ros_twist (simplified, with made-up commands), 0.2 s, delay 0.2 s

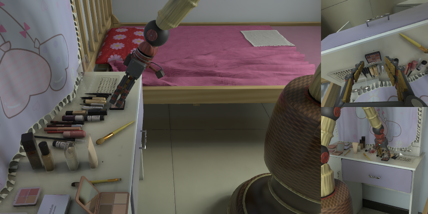R 611 464 45, 36 34 -87, -54 84 10, 69. Camera -75 952 607, 56 -57 -59, -72 -70 0

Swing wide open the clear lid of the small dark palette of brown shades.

twist: {linear: {x: 0.000, y: 0.000, z: 0.000}, angular: {x: 0.00, y: 0.00, z: 0.00}}
gripper: {position: 0.046}
